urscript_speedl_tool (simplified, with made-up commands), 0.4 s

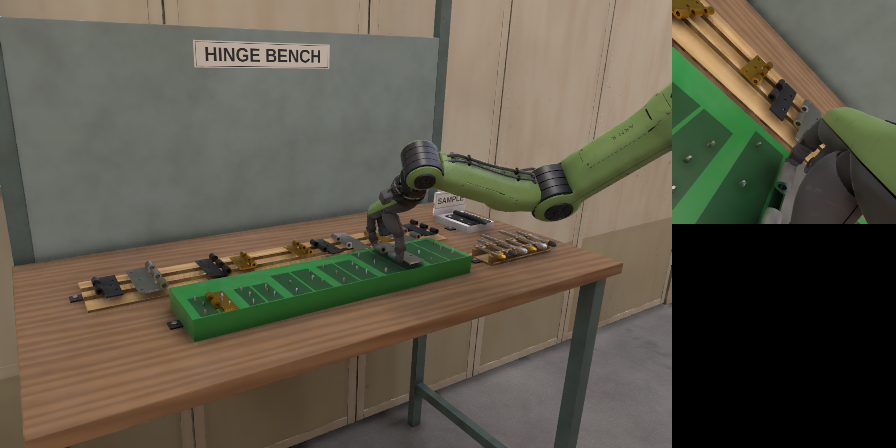R 111 367 1026, 13 99 10, -53 -1 85, 44, tips 16 7 124, 16 87 126, 6 45 62, -10 44 56. Base. Camera 431, 1 29 96, 100 -2 0

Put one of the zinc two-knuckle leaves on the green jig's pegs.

speedl(in_tool([0.002, 0.000, 0.013, 0.00, 0.00, 0.00]), a=5)
rq_move(178)
set_thumb([0.000, 0.000, 0.000])
set_index([0.000, 0.000, 0.000])
set_middle([0.000, 0.000, 0.000])
set_ring([0.000, 0.000, 0.000])
set_base([0.000, 0.000, 0.000])
